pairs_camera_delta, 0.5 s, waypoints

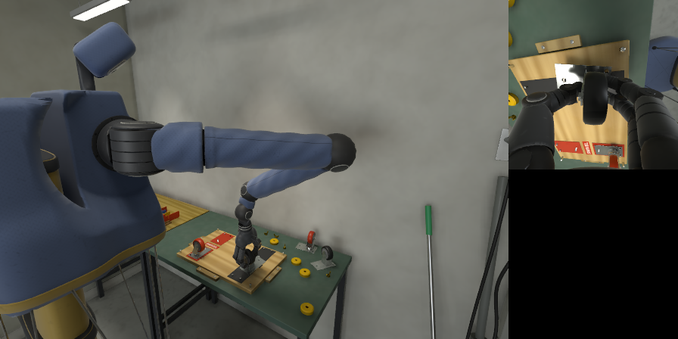R -26 425 1197, 7 92 38, -73 31 -61, 30, tips 0 -26 175, 15 26 177, -15 26 177. Base. Camera 826, -1 -97 -26

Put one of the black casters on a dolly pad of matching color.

position x=-45 y=+21 z=+12 rotation rx=-8.0 ry=-12.2 rz=-0.3 grip=-14 thumb thumb_x=+0 thumb_y=+26 thumb_z=-12 index index_x=+0 index_y=-23 index_z=-8 middle middle_x=+0 middle_y=-23 middle_z=-8 | base forward=+0 left=+0 turn_left=+0.0
